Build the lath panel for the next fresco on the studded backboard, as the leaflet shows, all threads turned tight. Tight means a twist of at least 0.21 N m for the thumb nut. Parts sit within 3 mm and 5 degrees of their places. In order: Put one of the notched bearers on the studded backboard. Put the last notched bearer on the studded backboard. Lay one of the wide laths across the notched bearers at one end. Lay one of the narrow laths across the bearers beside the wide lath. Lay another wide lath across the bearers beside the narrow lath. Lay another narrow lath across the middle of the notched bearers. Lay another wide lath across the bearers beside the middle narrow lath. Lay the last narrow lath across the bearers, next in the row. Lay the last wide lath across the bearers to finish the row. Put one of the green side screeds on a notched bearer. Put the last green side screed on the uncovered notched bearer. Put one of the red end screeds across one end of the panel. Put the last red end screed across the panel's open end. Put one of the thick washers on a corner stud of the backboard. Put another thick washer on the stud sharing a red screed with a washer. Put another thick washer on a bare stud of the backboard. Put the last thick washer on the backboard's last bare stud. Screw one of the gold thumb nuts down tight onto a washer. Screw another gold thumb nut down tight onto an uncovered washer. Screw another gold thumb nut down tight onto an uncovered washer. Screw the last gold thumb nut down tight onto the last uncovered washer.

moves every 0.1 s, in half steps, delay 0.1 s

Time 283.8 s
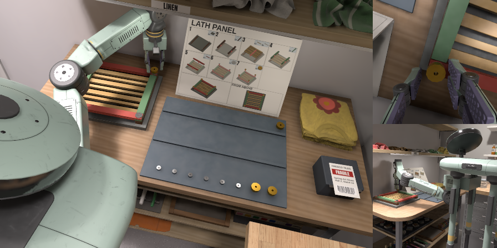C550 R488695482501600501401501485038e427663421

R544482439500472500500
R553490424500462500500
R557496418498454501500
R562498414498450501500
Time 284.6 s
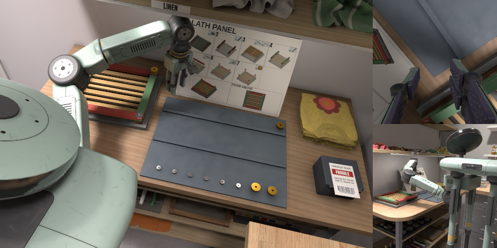C550 R511692450500600501428501430043e429656419

R564500409500438500500
R562500410499438498500
R562500414499438498500e544492502
R562500414499436498500e552500505
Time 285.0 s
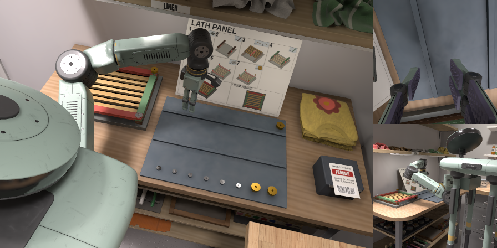C550 R526692429499600501472501404043e438650418

R565502411497434499500e559504506
R563500411499434498500e561498501
R562500410499434498500e568504502
R562500414499436498500e569500495
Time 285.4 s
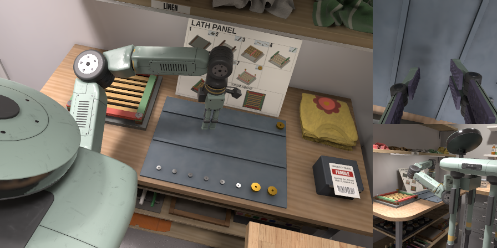C550 R538693412500600501514501401043e448650418

R562500414499438498500e575504493
R563500411500438500500e576496486
R563498411497440499500e579498483
R561498412499442498500e580500478
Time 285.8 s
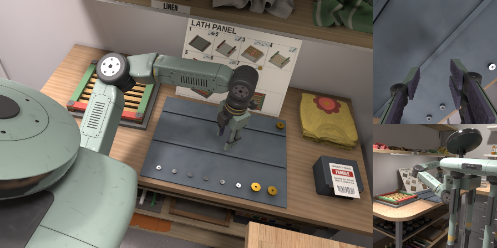C550 R551693393499600501556501417043e464650416

R563502411499444498500e585508476
R562502414500448500500e583508470
R555504419499452498500e574500465
R553506424499458498500
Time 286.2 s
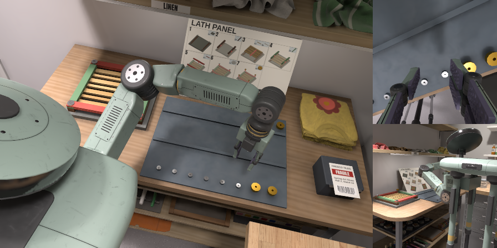C550 R565693374499600500584501446043e482650411

R543510441499468498500
R534516451499474498500e543510478
R520520470500482500500e531524492
R511518485500490500500e519522499
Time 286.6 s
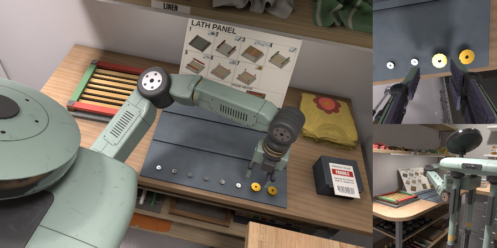C550 R573695362500600500594500467043e494650404

R504512494499494498500e508514503
R501504497
hold
hold
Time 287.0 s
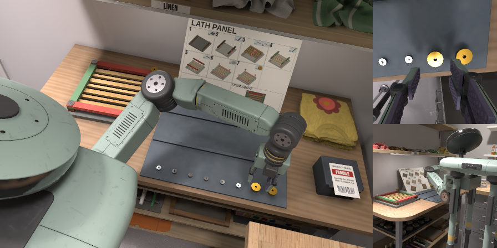C550 R574698361500600500595500470043e497653404

R502514504500500500496
R503530507
R504544509
R503550507
